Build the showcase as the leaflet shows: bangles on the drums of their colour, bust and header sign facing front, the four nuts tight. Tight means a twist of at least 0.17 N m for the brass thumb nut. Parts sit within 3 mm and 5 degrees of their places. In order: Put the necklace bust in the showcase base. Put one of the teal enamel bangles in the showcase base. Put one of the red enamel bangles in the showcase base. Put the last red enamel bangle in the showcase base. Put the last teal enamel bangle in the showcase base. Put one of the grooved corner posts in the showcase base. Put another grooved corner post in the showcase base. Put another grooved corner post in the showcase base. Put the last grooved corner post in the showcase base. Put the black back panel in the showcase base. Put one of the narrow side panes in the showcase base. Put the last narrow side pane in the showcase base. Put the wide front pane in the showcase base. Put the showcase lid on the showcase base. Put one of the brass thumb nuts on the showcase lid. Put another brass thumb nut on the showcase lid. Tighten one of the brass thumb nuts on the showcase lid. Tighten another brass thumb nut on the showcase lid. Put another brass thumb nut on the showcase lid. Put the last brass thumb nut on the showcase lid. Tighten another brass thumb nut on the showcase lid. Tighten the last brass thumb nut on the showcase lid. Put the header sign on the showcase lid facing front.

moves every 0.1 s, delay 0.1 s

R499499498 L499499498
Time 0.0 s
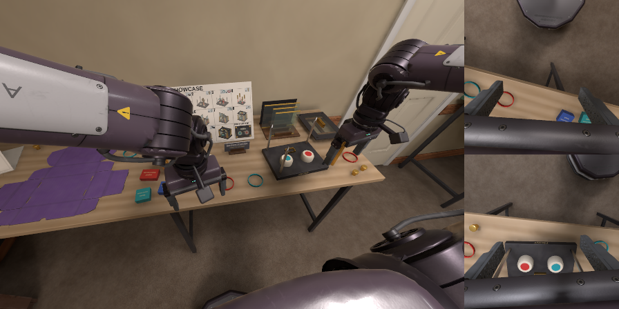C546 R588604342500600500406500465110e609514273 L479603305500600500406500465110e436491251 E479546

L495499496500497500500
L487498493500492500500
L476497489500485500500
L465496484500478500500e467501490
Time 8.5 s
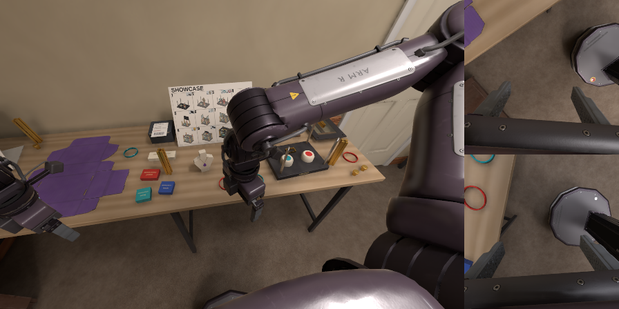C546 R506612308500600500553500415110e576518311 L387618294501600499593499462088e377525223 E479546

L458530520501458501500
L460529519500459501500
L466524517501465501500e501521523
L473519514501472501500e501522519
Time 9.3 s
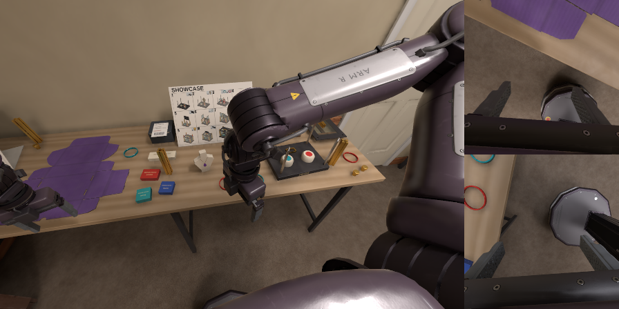C546 R506612308500600500553500415110e577518311 L361638306500600500586500551088e376541238 E479546

L500500501500498500500e502503506
hold
L501499499
hold
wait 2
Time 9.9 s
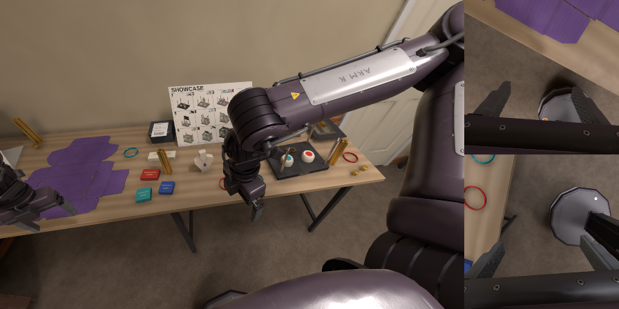C546 R506612308500600500553500415110e577518311 L360638307500600500584500553088e377542239 E479546

L502498498
hold
L502498499
hold
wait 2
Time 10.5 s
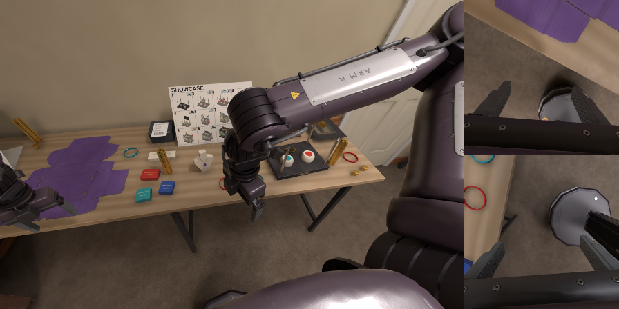C546 R506612308500600500553499415110e577518311 L360638307500600500585500553088e377542239 E479546

B504500498
B511499494
B520497490
B527496486
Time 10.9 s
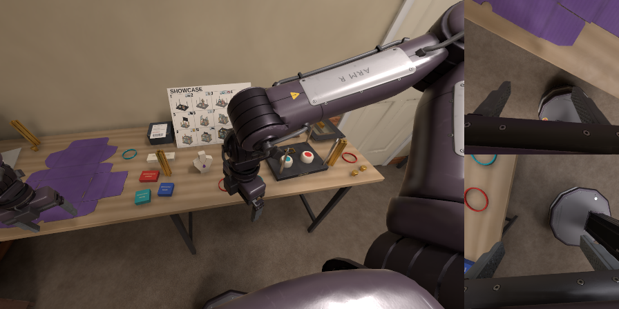C546 R506611309500600500553500415110e576518312 L360638308500600500584500553088e377542239 E479546

B534496483
B540495480
B544494478
B546493476
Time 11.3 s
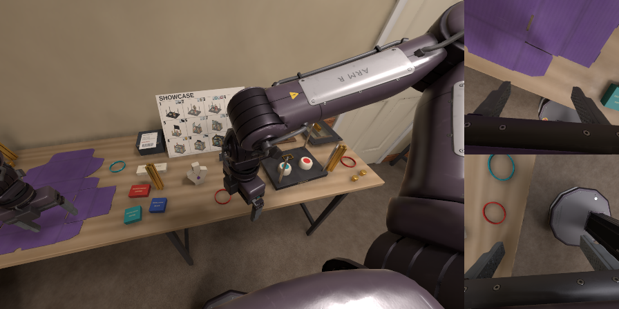C546 R506612309500600500553499415110e576518310 L360638307500600500585500553088e377542236 E479546

B546494475
B546494476
B544494477
B540494479
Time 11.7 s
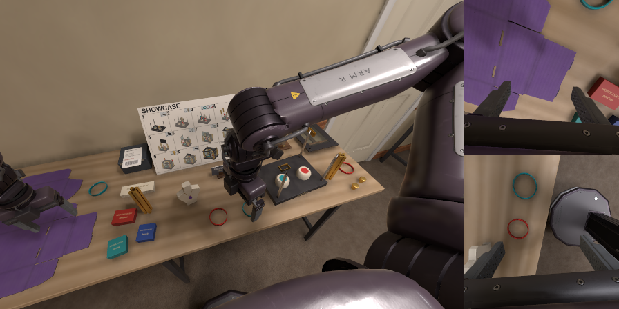C546 R506612308500600500553499415110e577518309 L360638307500600500585500553088e377542235 E479546

B535495482
B529496485
B522498489
B514499493
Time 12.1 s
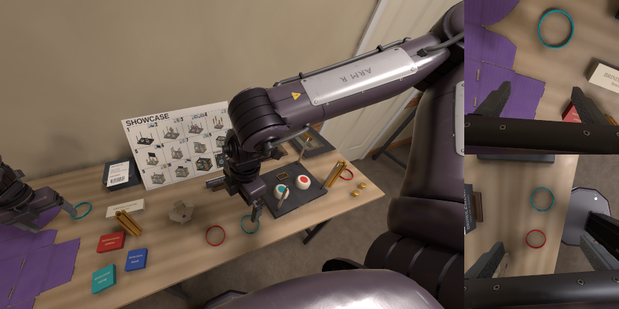C546 R507612308500600499553499415110e577518309 L360638306500600500585500553088e377542235 E479546

B506499497
hold
hold
hold
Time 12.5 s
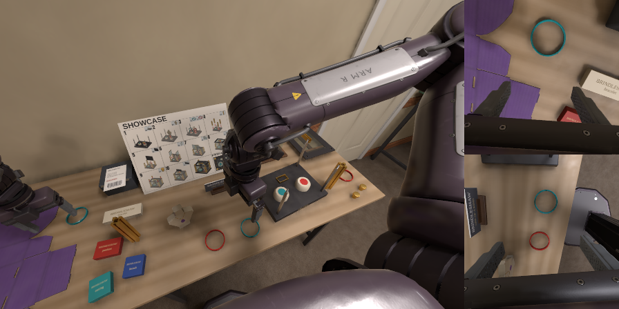C546 R507611308500600500553500415110e577518311 L360638306500600500585500553088e376542238 E479546

hold
hold
hold
hold
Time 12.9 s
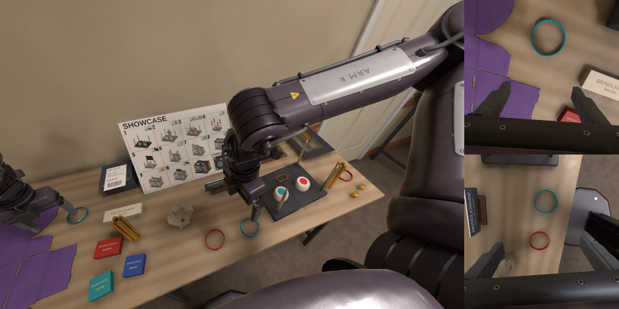C546 R506612308500600500553499415110e577518311 L360638307500600500585500553088e377542239 E479546

hold
R490502500500500500460 L497503507
R476505502500500500460 L493508516
R460508505500500500460 L488515525
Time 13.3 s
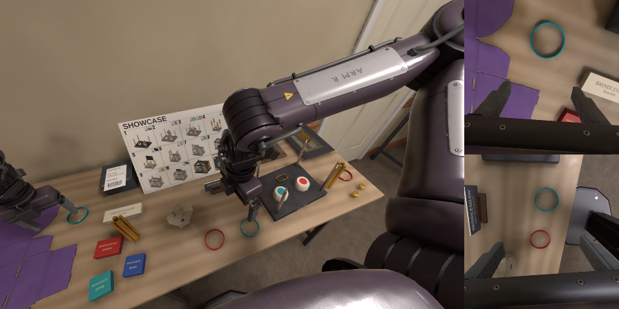C546 R503612309500600500553499415110e574518312 L359639310500600500584500553088e377543241 E479546

R448510506500500500460 L485518529e520523541
R443511505500500500460 L488516524e521526537
R442511504501500501471 L493513515e520520528
R444511503 L497508507e514513519
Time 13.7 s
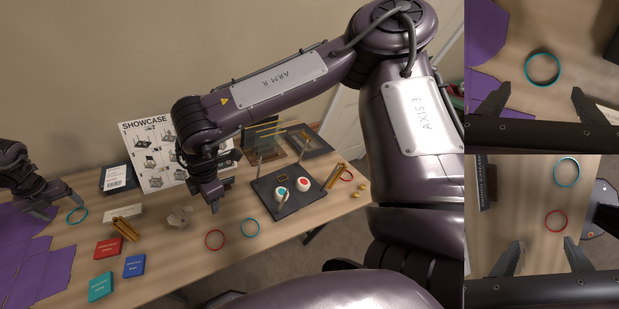C546 R480617311501600499553499415056e552519316 L354646320501600499585500553088e385551255 E479546

R448512502 L500504502
R459511503
R471510503
R485508503e481506496
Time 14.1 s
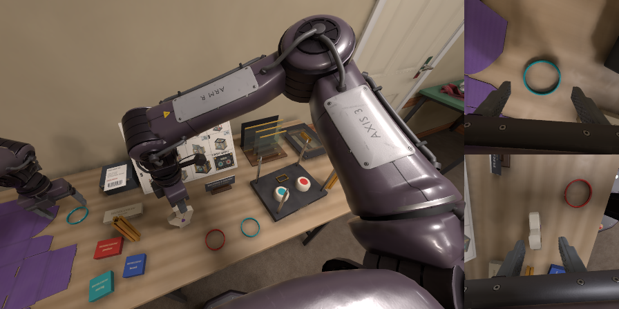C546 R459622313501600500553500415048e530523316 L353649322501600500585500553088e388554259 E479546

R494506501e490503497
R499502500
hold
hold
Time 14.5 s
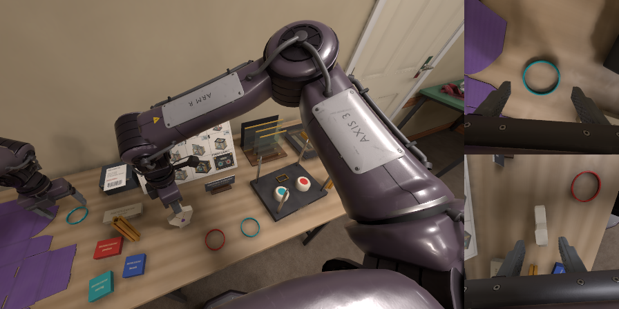C546 R456625314500600500553500415048e525525314 L353648322500600500585500553088e388553259 E479546

hold
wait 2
L503499498
R502499500
hold
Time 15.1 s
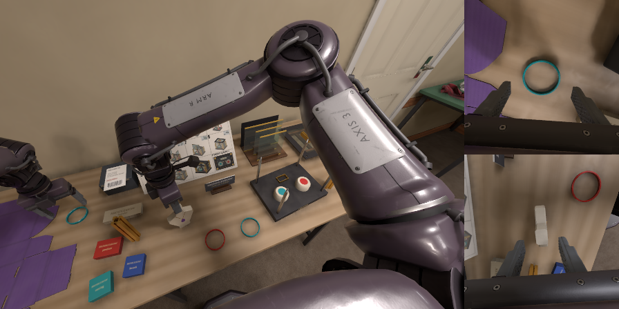C546 R456625314500600500553500415048e525525314 L353649322500600500585500553088e388553259 E479546

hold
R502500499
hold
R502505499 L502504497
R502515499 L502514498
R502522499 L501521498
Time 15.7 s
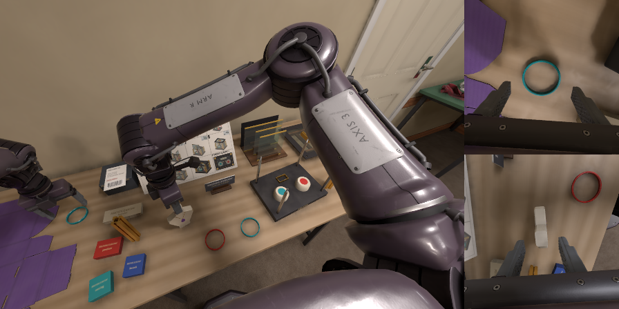C546 R456626314500600500553500415048e525525315 L353650322500600500585500553088e388554259 E479546

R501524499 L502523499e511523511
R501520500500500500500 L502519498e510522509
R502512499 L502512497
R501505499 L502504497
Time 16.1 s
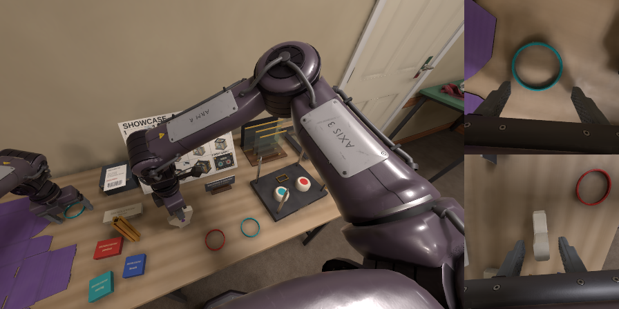C546 R456636314501600500553500415048e523531316 L353660322501600500585500553088e391561261 E479546

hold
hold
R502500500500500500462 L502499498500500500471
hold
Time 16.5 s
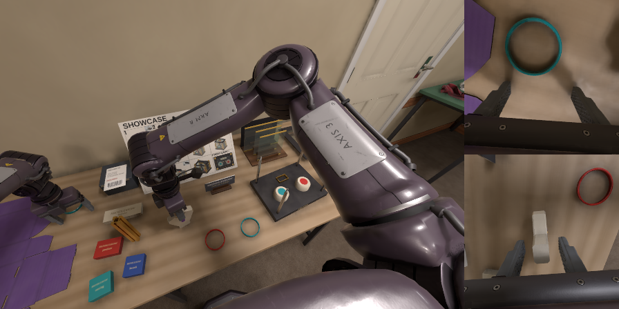C546 R456637314500600500553500415048e523532316 L353661322500600500585500553088e391563262 E479546

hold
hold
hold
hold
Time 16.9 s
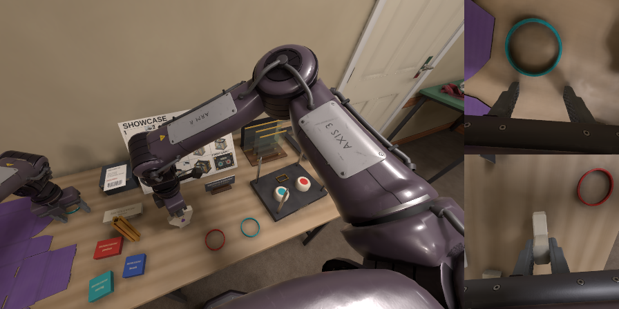C546 R456637314500600500553500415020e523532316 L353661322501600500585500553059e391563262 E479546

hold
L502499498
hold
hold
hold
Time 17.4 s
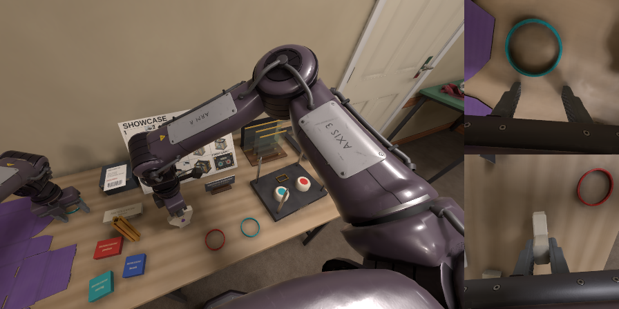C546 R456637314500600500553500415019e523532316 L353661322501600500585500553059e392563262 E479546

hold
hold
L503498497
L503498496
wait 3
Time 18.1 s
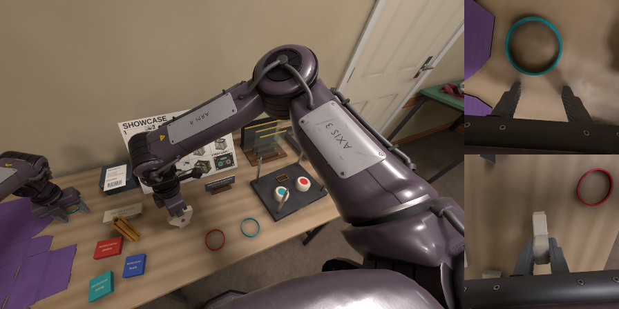C546 R456637314500600500553500415019e523532316 L353661321501600500585500553059e391563262 E479546

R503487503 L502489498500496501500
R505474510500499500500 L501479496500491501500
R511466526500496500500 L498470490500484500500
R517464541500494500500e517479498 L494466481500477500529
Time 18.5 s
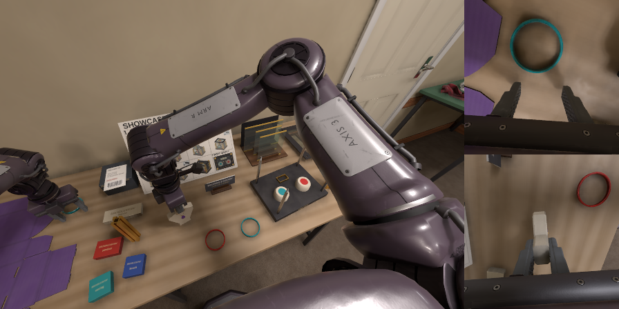C546 R457632316500600500554500416019e525529316 L353657321500600500581500559059e389560260 E479546

R520467551500494500500e515481497 L486467470500471500500
R519473552500494500500e510487497 L479473459500467500500
R516480543500495500500e505494498 L474482452500466500500
R513485532501496500500e501496498 L472488450500466500500
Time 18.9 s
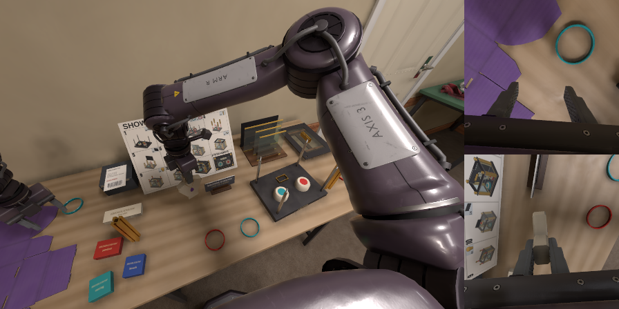C546 R464619336500600499561499421019e532521315 L346644309500600500550500587073e379553245 E479546

R509491520501497500500e498498498 L472491450500467500500
R505494511 L474492452500469500500
R504497504 L477493456500473500500
L481494464500477500500
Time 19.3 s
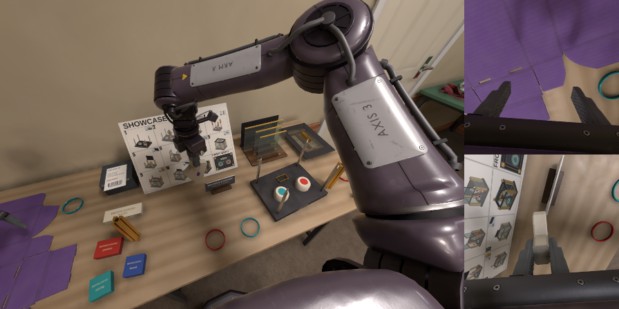C546 R468614347501600500565500424019e534519315 L332639286500600500497500600088e372552224 E479546

R502500500e496502500 L486495473500482500500e499496492
L491497481499488500500
L495497488500493500500
L498498493500496500500
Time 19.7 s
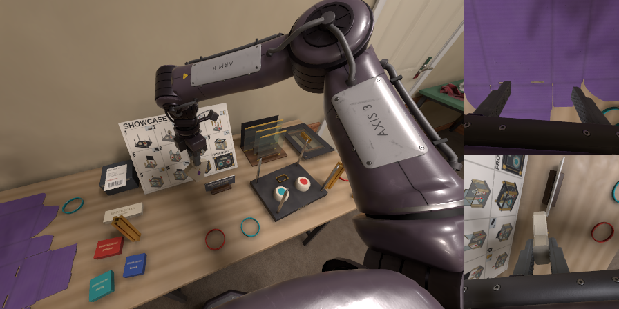C546 R469614348501600500565500424019e534519315 L326638276500600500474500597088e371551220 E479546

L500498496
hold
L502499499
hold
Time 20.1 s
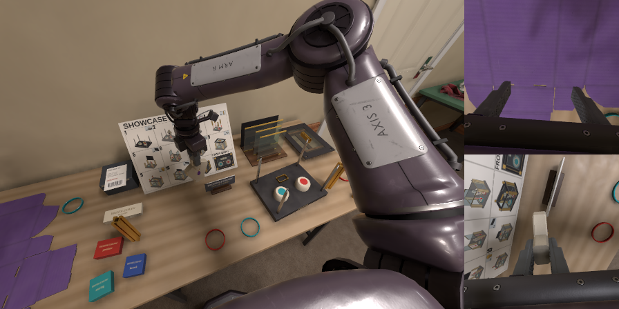C546 R469614348501600500565500424019e534519315 L325638274500600500470500596088e371551219 E479546

hold
hold
L502499500
L501499501
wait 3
